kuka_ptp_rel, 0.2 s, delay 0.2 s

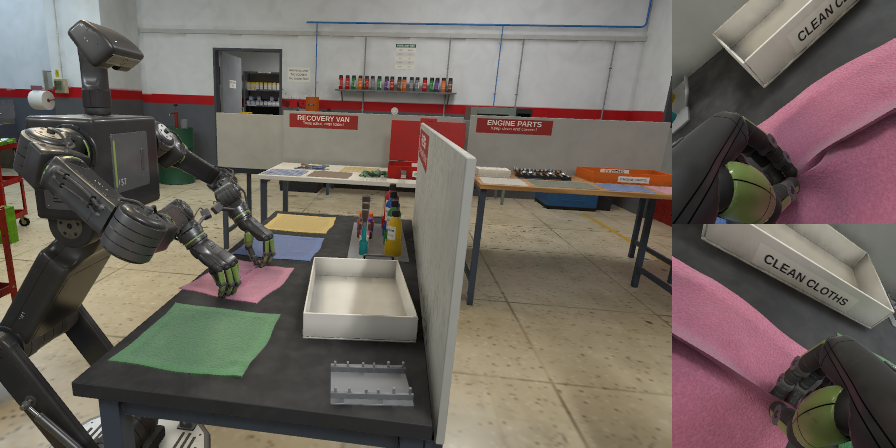R joints 68 28 -104 130 -157 97 -65, 358 -50 15, 3 8 -100, 99 -15 2, 0, tips 17 44 121, 21 59 125, 4 60 124, -12 56 121, -27 58 109. L joints 34 55 -63 133 21 -71 67, 384 154 17, 2 -10 -99, -99 14 -3, 0, tips 17 -44 122, 20 -58 125, 4 -59 125, -13 -53 122, -27 -55 110. Torso joints 438. Base. Camera 755 -1086 481, -11 96 -25, 99 12 4

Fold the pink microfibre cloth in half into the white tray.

R: PTP_REL {A1 0.94, A2 0.20, A3 1.01, A4 0.83, A5 1.45, A6 0.66, A7 -0.40}
L: PTP_REL {A1 1.01, A2 -0.03, A3 0.60, A4 0.68, A5 1.41, A6 -1.16, A7 -0.30}
L: SET_little({little_x -0.1, little_y 1.0, little_z 0.0})
